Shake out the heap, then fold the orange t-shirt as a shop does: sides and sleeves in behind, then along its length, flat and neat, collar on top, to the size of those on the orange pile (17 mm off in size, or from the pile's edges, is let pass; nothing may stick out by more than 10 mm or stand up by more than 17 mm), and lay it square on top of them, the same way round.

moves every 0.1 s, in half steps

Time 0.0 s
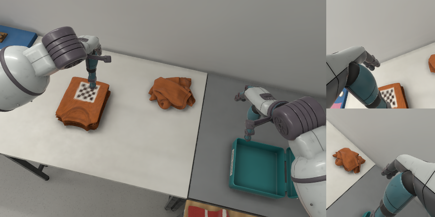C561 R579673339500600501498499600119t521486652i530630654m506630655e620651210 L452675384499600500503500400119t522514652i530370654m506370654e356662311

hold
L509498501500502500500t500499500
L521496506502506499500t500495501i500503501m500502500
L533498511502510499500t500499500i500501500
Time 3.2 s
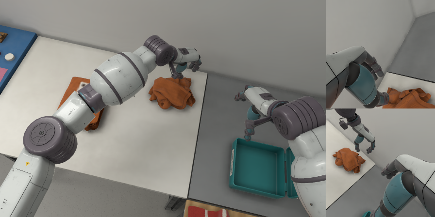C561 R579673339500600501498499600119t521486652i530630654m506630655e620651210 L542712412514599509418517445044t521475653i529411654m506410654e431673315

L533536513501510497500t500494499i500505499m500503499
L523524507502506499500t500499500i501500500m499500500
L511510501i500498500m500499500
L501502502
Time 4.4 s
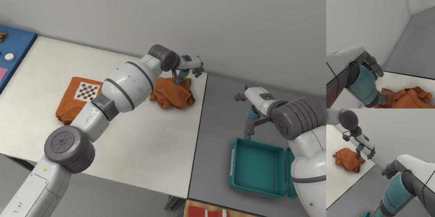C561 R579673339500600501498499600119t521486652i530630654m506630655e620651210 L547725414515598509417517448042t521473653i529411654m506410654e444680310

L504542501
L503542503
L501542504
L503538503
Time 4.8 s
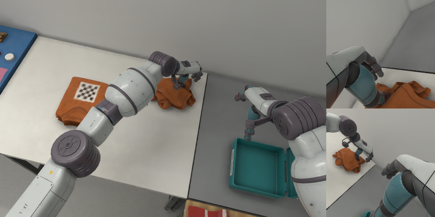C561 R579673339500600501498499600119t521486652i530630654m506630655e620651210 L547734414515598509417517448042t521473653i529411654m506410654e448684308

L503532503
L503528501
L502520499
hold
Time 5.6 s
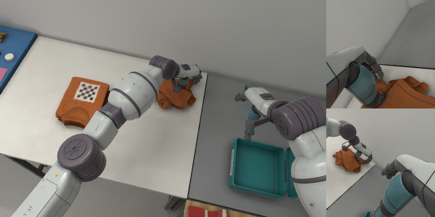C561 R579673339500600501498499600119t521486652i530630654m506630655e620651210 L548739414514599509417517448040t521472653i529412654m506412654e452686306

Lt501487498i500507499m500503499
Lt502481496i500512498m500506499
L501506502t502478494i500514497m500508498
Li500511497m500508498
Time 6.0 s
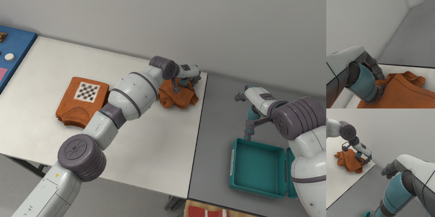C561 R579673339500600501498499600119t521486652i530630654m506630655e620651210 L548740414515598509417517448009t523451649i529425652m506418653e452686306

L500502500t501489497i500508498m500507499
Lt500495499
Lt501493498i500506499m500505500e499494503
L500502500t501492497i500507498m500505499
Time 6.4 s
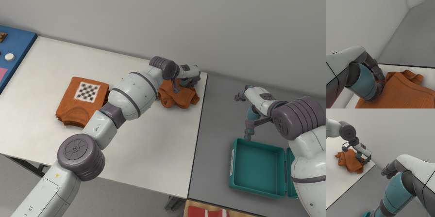C561 R579673339500600501498499600119t521486652i530630654m506630655e620651210 L548740414515598509417517448002t523448648i530427652m506423652e452686306

Lt501491497i500509498m500505499
L500504500t501490497i500510497m500504499
Lt501489497m500504499
L502504499t501488496i500511497m500504499
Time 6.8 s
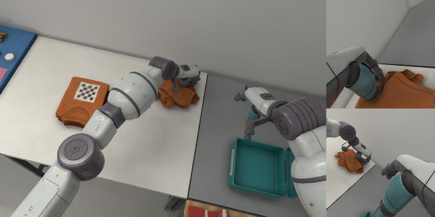C561 R579673339500600501498499600119t521486652i530630654m506630655e620651210 L548740414515598509417518448000t523447649i530428653m506427652e451686306

Lm500504499
Lt501487495i499513496m500504499e500494500
Lm500504499
hold
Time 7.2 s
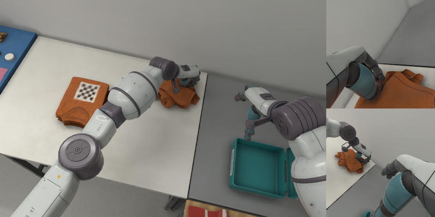C561 R579673339500600501498499600119t521486652i530630654m506630655e620651210 L548740414515598510417517448000t522448649i530428653m506429652e452685306

Lt502486495i500513495m500504499
hold
Lt502485495i500514495
Li499514495
Lm500504499
Lt501485494i499515495m501505499
hold
Li499516494
Lt502484493
L498494501i499516494m500505497
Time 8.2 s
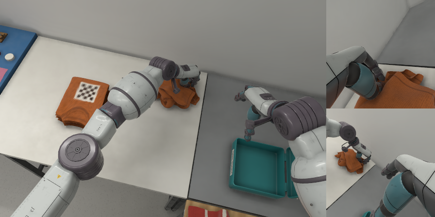C561 R579673339500600501498499600119t521486652i530630654m506630655e620651210 L548740414515598509417518448000t522447650i530428654m506430653e452685306

L497482499
L494470495501498497500m500505498
L494462494
L491456492501498496500
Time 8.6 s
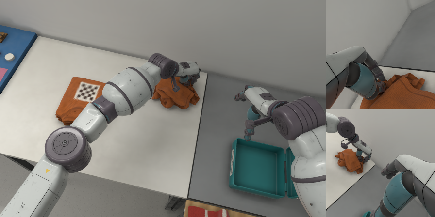C561 R579673339500600501498499600119t521486652i530630654m506630655e620651210 L547734414516598511417519447000t522447650i530428654m506431653e442682311

L495450489501498496500t502483493e448464520
L491450490503498497500
L491446490503498497500
L489444491501496496500
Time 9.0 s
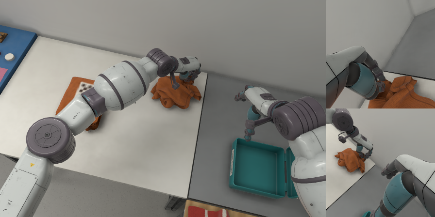C561 R579673339500600501498499600119t521486652i530630654m506630655e620652210 L545724412517598513419522446000t522447650i530428654m506431653e431674315

L489444491501496496500
L488444489503498495500
L487444485503496495500
L485438484503494495500e452470507
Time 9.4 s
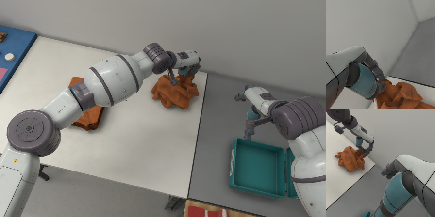C561 R579673339500600501498499600119t521486652i530630654m506630655e620652210 L542710409521597516422526443000t522447650i530428654m506431653e422666317

L482434483502494493500m500505498e451462505
L479432479504494492500e446452502
L478430476505494494500e444466501
L475426474505494494500e448470501
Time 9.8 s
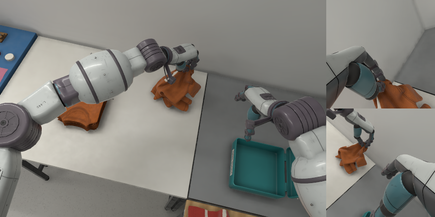C561 R579673339500600501498499600119t521486652i530630654m506630655e620651210 L539697405524595520426531441000t522447650i530428654m506431653e411658317

L473426475504492492500e447460498
L475422472506492492500
L473424468506492492500
L472424469506492492500
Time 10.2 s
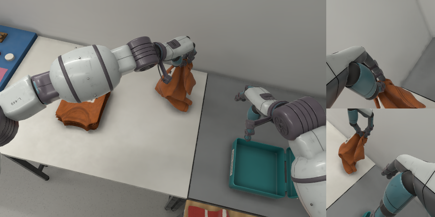C561 R579673339500600501498499600119t521486652i530630654m506630655e620651210 L532678399529592527433539437000t522447650i530428654m506431653e399648316

L472424471506490494500e455444483
L472426471506490494500e459444481
L474426470506492494500e459454481
L474430470506492494500e466460483
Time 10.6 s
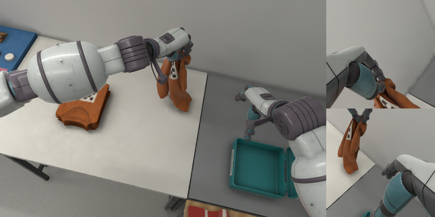C561 R579673339500600501498499600119t521486652i530630654m506630655e620651210 L526661392532589534439546435000t522447650i530428654m506431653e389637313

L475432472506492494500e466466483
L475432472508492493500e466468483
L475434474508492493500e467470483
L475432472508492493500e469470482
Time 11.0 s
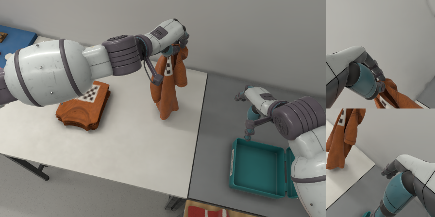C561 R579673339500600501498499600119t521486652i530630654m506630655e620651210 L522648388534585541445553435000t522447650i530428654m506431653e382630309

L474432470508492493500e469472482
L472430469510492493500e469470480
L472430469510492493500e470480484
L472430469510490493500e473500494
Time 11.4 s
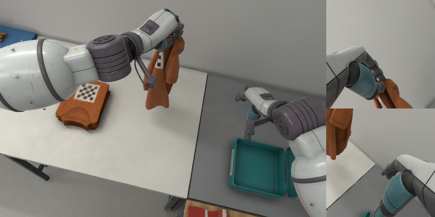C561 R579673339500600501498499600119t521486652i530630654m506630655e620651210 L515631380536579550454562436000t522447650i530428654m506431653e375625305

L472432471510490493500e475502495
L475436472510492493500e479494492
L475436472510492493500e485504498
L477438472511492495500e485508500
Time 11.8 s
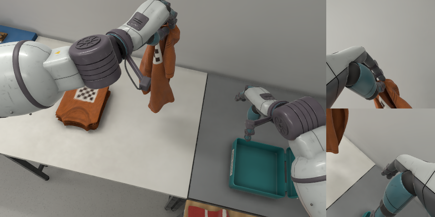C561 R579673339500600501498499600119t521486652i530630654m506630655e620651210 L509616374537572558462569439000t522447650i530428654m506431653e370625304

L477444474511492495500
L478448477511492495500
L481454479509494495500
L484458482507494496500e499510504
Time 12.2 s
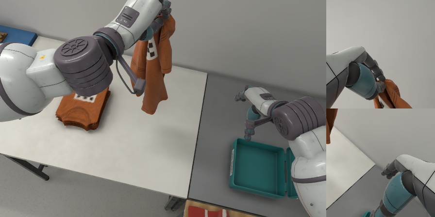C561 R579673339500600501498499600119t521486652i530630654m506630655e620651210 L505606370537567565467574442000t522447650i530428654m506431653e367624303

L486466483506496498500e502514508
L493480490504498499500
hold
hold
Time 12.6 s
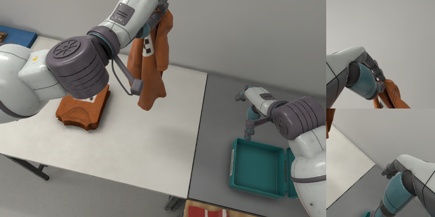C561 R579673339500600501498499600119t521486652i530630654m506630655e620651210 L503601368536564567470577443000t522447650i530428654m506431653e367625304

hold
hold
hold
hold
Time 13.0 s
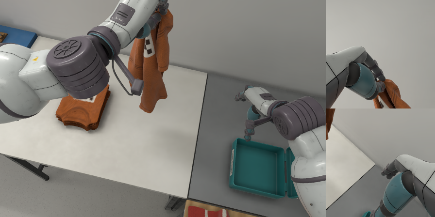C561 R579673339500600501498499600119t521486652i530630654m506630655e620651210 L503601368536564568470577443000t522447650i530428654m506431653e367625304

hold
hold
hold
hold
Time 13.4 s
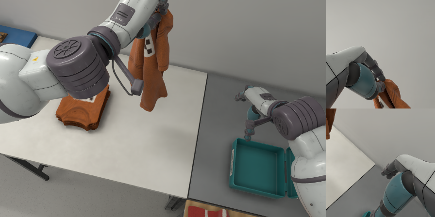C561 R579673339500600501498499600119t521486652i530630654m506630655e620651210 L503601368536564567470577443000t522447650i530428654m506431653e367625304

hold
hold
hold
hold
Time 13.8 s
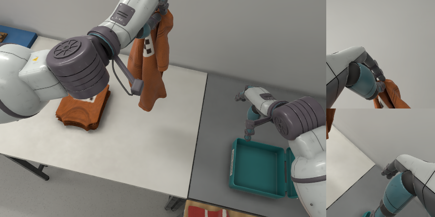C561 R579673339500600501498499600119t521486652i530630654m506630655e620651210 L503601368536564567470577443000t522447650i530428654m506431653e367625304

hold
hold
hold
hold
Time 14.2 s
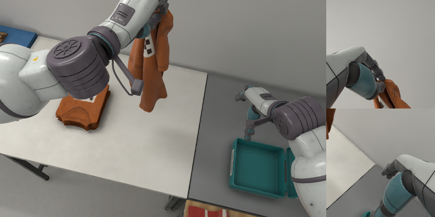C561 R579673339500600501498499600119t521486652i530630654m506630655e620651210 L503601368536564567470577443000t522447650i530428654m506431653e367625304

hold
hold
hold
R496496501499500504500t500501500i500499500 L496500499500506500500
R493492504499502511500m500498500 L492500496502514499500
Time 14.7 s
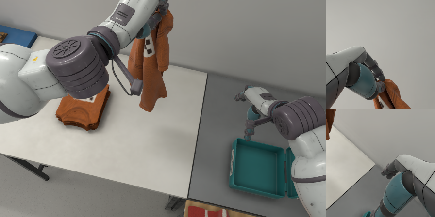C561 R579673339499600501498499600119t521487652i530629654m506630655e620651210 L503601368537564567469577444000t522447650i530428654m506431653e366626304

R489490505500504513500t500504501i500497501m500497500 L490500495502518499500
R487490506500502513500t500502501m500496500 L487500493501520497500i500517494
R489488505500502515500 L489500493501522497500
R489486505501504516500t500502500i500498500 L489502493501524497500
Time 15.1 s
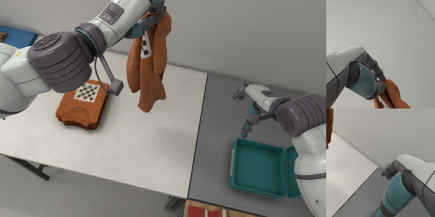C561 R576671340490600500500500600117t521489653i530627655m506627654e620650211 L501601366546563563462578449000t522447650i530428654m506431653e360631304

R490486507501504516500t500503501i499500500 L489502493501526497500e463522495
R488486508500504519500t500507502i500498501m500498501 L487502492501528497500t502482493
R483486507500504521500t500503500i500498500m500497500 L485502492501530497500
R483484507502504520500t500503501i500498501m500499500 L487502492501532497500m500505497
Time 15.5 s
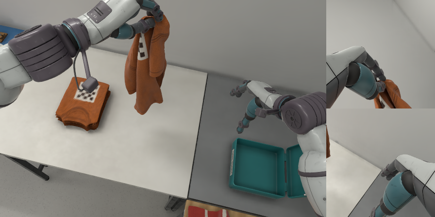C561 R572667342475597501503500600109t522495654i530624655m506625655e620651212 L499602364559562552453579460000t523447651i531428655m506431653e352636303

R485484507500504521500t500509501i500494501m500497500 L487500493501532497500
R486484509500504521500t500499499i500499499 L487500493501532497500
R484486509501504523500t500500499i500498499m500496500 L485502492501534497500i498517493m501505498
R481486508501504523500t500498499i500500499m500496500 L486502494499534496500
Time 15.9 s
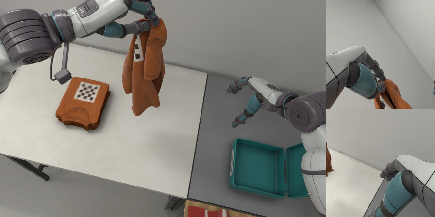C561 R569664344462593502506500600103t522498654i530620655m506622655e620652212 L497602362569560539447580471000t523447651i531428655m505432653e347640302

R482484510503504524500t500502500i500496500m500496500 L486502494499534496500e516572531
R482484510503504524500t500503500i500495500m500496500 L487502493501536496500e531586539
R482484510501506525500m500496500 L487502493501538496500
R481484508501506525500t500502500i500496500m500496500 L487504493499538496500
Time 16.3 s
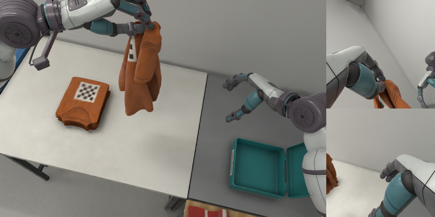C561 R564660346447584505509499600097t522499654i530616655m506617655e620655213 L495602359579558521443581486000t522447651i529428655m506432653e353657309

R481484508503504524500t500503500i500496500m500495500 L487502493499536496500
R481486508503504524500t500504500i500496500m500495500 L489502491499536498500
R481484508503504524500t500502500i500496500m500495500 L491502490499538498500
R481484508503504524500t500503500i500496500m500495500 L491504490499538496500e560530519
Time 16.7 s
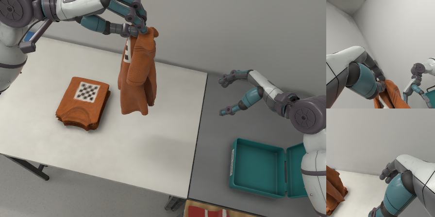C561 R559655348431572509513500599087t522503654i529611655m506611655e621658213 L492602356583556497444583503000t523447651i529428655m506432653e365669315

R481486508503504524500i500496500m500495500 L491504492499536496500e555520514
R481486508503506524500t500504500i500496500m500495500 L489502493499536496500e559514513
R481486508503506524500t500506500i500495500 L491504492499536498500e558506511
R481486508505504522500t500501500i500498500m500499500 L493504492499534498500
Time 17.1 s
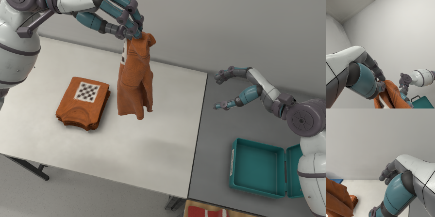C561 R554652350420558513516500599078t522507654i529606655m506605655e622662213 L489603354581554475449584516000t523447651i529428655m506432653e376673318

R483488507505504522500t500509500i500493500m500496499 L495502489499532498500
R483486505505504522500t500499500i500498500m500497500 L493502492497532499500
R483488505502504520500t500502499i500496500m500496500 L495502491498532501500
R483490507503504518500t500502499i500497500m500496500 L495502491500530500500
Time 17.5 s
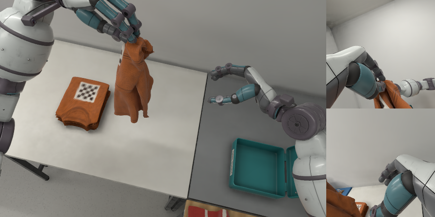C561 R550648352412545517519500598071t522510654i529601655m506601655e622666213 L487603351574552457455586526000t523447651i529428655m506433653e388672319

R485490507503504518500 L495502491500528500500
R485490505503504518500t499505500i500497500m500497500 L496502493498526501500
R487490504503502516500t499505500 L496500493498524501500e539478498
R489492505505502515500t500505500i500497500m500498500 L498502492500522500500e535478498
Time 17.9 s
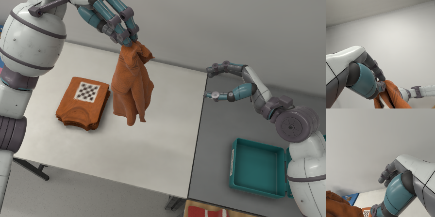C561 R547646353408534520521500598062t521516653i529598655m506597655e622669213 L486603349565551444462586533000t523447651i529428655m506433653e397668319

R489492504504502513500t500501500i500499500m500499500 L498502492500520500500e535482498
R490494503502502512500t500505500i500496500m500497500 L499502496500518500500e534484496
R492496502t500501500i501499500m500499500 L499500498500512500500
R498500501501502502500t500502500i500498500
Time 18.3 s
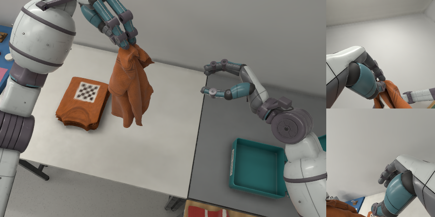C561 R545644354406526521522500598056t521519653i529595655m506595654e622670213 L485604348559550436467587537000t523447651i529428655m506433653e403665319

Ri500501500
R500498500
hold
hold
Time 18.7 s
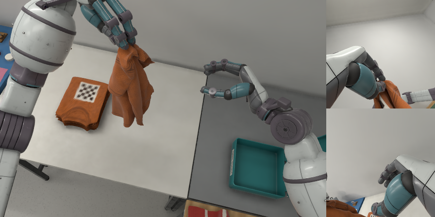C561 R544644354406526522523500597055t521520653i530595655m506595654e622670213 L485604348558550436467586538000t523447651i529428655m506433653e403665319

hold
hold
hold
hold
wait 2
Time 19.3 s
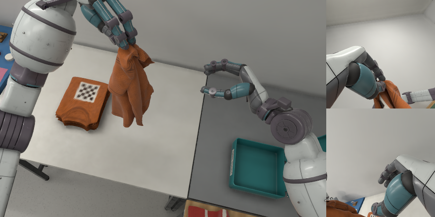C561 R545644354406526522523500597055t521520653i530595655m506595654e622670213 L485604348558550436467586538000t523447651i529428655m506433653e403665319

R498500501500498500500t500501500
R493500504500494500500
R486500509501488502500i500499500m500499500
R479500515501484502500t500501500
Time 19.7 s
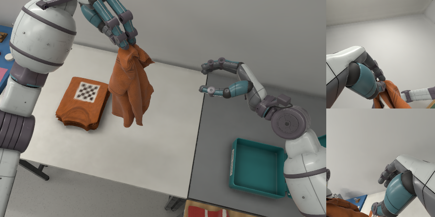C561 R542644355405525516517500599054t521520653i530595655m506595654e622665214 L485603348558550436467586538000t523447651i529428655m506433653e403665319

R478498517501482502500t500501500
R476496518501480502500t500503500i500498500m500499500
R476498518499478504500t500501500m500499500
R480498517499482504500t500502500e490486543
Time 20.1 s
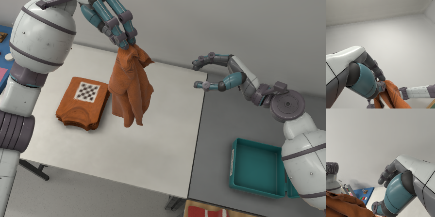C561 R537643358403523501501500600051t521522653i530593655m506594654e619653221 L485604348558550436467586538000t523447651i529428655m506433653e403665319

R485498513501486502500e495514539
R487500510501488502500e496518535
R488500510501488502500e496516533
R486498509501488502500i500499500e494516535
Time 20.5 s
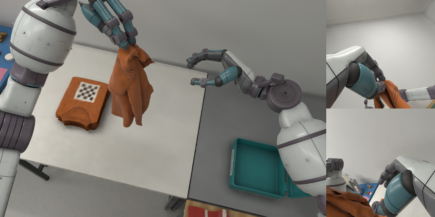C561 R534643360403523492491500600050t522523653i530593655m506594654e618656230 L485603348558550436467586538000t523447651i529428655m506433653e403665319

R485498511499488503500t500504500i500496500m500498500e494520535
R485498511499488503500t500501500i500499500m500499500e492522542
R485498511501486502500e492522540 L500500500
R481500514501484502500m500499500e488518543
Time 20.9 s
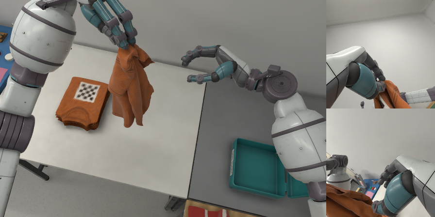C561 R530642362404521482481500598047t522525653i529591655m506592654e616660238 L485604348558550436467586538000t523447651i529428655m506433653e403665319

R476498516499482503500e484520555
R472498519499478504500i500499500e478524565
R469498522499476504500t500501500i500498500e474524571
R465498523499474504500t500505499i500496499m500499499e464524580 Le500500500
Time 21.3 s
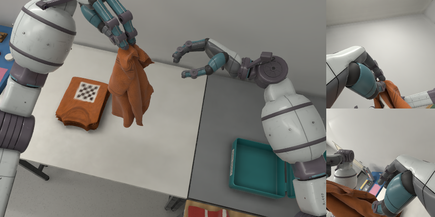C561 R525642365407519468467500595047t522524653i529591655m506592654e612665251 L485604348558550436467586538000t523447651i529428655m506433653e403665319

R463498524497472505500t500502500i500499500m500498500e459522584
R461498523497472503500t500502500i500498500m500499500e453522586
R461496523499474503500t500498501i500501501m500501501e452520580
R462496520499474504500t500501500i500499500m500498500e451512572
